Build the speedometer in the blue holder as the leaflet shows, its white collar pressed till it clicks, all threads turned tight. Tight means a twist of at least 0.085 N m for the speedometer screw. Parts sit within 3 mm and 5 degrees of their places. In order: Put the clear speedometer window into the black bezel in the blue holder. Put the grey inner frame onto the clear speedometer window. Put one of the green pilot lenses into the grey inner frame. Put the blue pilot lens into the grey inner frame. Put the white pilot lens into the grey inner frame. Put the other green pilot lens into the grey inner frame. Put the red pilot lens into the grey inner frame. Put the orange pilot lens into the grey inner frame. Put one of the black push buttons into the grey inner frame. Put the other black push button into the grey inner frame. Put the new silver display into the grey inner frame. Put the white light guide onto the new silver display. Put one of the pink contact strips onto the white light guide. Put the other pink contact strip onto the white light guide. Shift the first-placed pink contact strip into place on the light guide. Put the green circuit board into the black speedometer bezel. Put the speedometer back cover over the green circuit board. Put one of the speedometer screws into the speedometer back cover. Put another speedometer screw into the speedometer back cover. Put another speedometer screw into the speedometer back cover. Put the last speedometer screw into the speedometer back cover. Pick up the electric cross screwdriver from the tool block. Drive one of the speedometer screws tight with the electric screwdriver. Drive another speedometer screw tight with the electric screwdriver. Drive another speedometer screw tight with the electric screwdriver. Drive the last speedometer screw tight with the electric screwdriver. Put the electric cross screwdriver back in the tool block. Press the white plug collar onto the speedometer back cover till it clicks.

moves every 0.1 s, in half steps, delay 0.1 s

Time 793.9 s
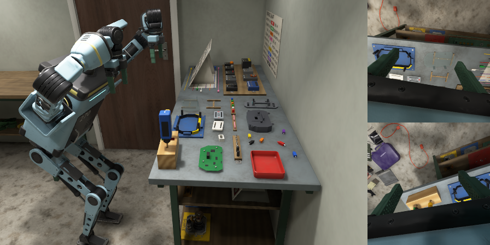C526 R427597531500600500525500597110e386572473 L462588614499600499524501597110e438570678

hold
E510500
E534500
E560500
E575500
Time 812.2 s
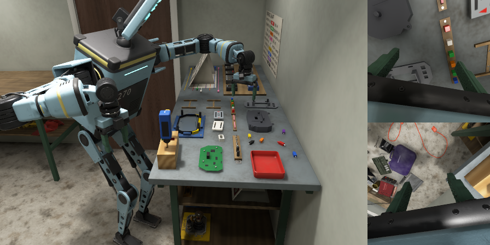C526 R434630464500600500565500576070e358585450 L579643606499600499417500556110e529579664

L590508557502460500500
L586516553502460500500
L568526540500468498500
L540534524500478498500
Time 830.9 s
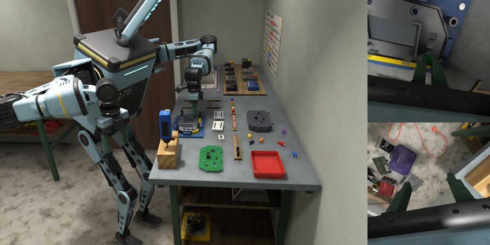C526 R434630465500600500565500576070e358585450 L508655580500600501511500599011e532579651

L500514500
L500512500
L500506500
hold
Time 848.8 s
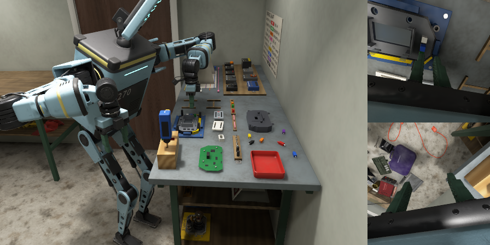C526 R434630464500600500565500576070e358585450 L507645586498600500511500599018e530575658

L594498549
L592500549
L592500547
L592500547
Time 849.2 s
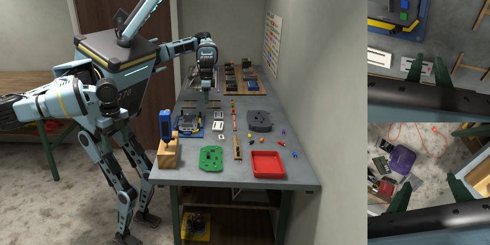C526 R434630465500600500565500576070e358585450 L527644596498600499511501599024e525577673

L594500547e488502522
L594502549
L592504547500500500500
L588514545
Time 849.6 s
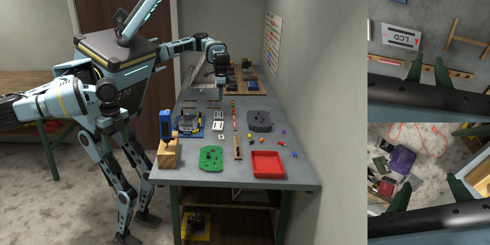C526 R434630464500600500565500576070e358585450 L547643606498600499511501599024e522578678

L576518538
L550526526
L526524512
L510514504
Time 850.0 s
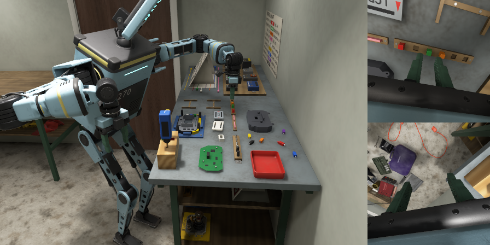C526 R434630465500600500565500576070e358585450 L563648615497600499511501599024e523581679

hold
hold
L500522498
L500544498500502500500
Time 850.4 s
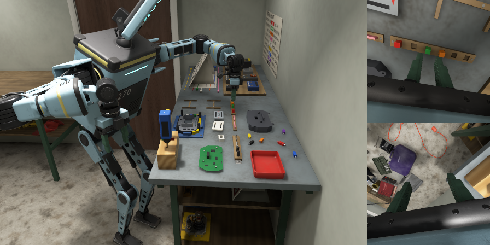C526 R434630465500600500565500576070e358585450 L564650615498600499511501599024e523582678

L500552498e504508494
L500542500
L500524500
hold
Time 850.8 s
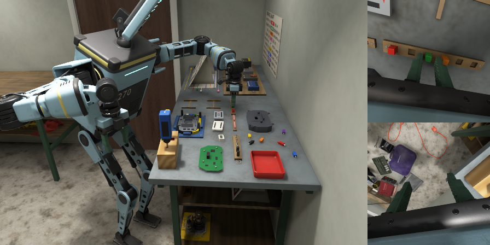C526 R434630465500600500565500576070e358585450 L564659615498600500512501599024e524584677

hold
L500500500500500500476
hold
hold
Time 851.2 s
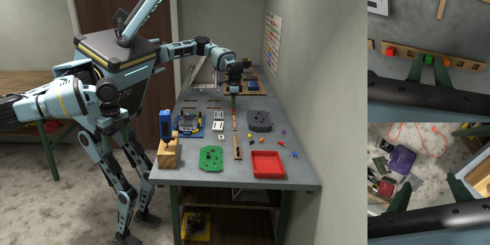C526 R434630465500600500565500576070e358585450 L564660615498600500512501599016e524584677

hold
hold
hold
L500476502
L500450500
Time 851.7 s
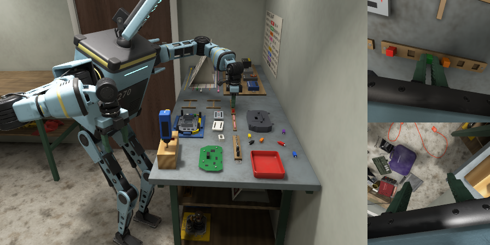C526 R434630464500600500565500576070e358585450 L564659615498600500512501599011e524584677

L498428500
L492422494
L476436472
L454460446e510478478
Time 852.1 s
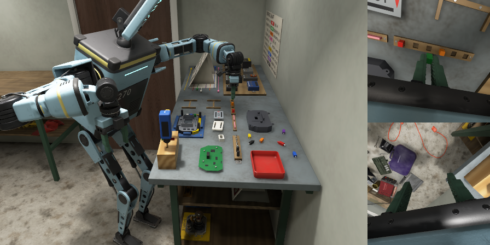C526 R434630465500600500565500576070e358585450 L563644614498600499512501599011e523580679

L440478428e516476466
L434488422
L432498422
L432500422
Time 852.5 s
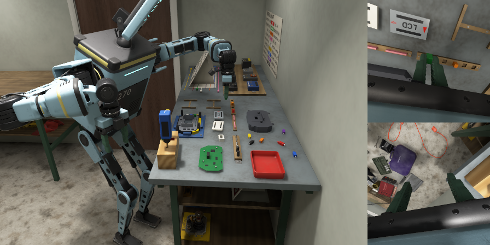C526 R434630464500600500565500576070e358585450 L550640598498600500512500599011e525576672

L432500420
L432500420500500500500e520486430
L432500420e516484428
L432500420e514486424
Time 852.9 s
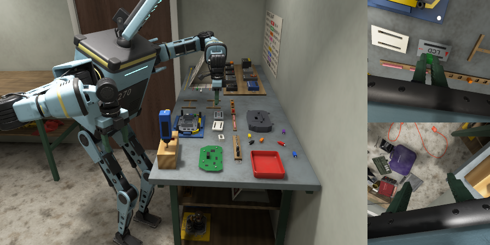C526 R434630465500600500565500576070e358585450 L535640581498600500512500599011e530574659

L432500422e510488420
L432500420
L432500420
L430504420
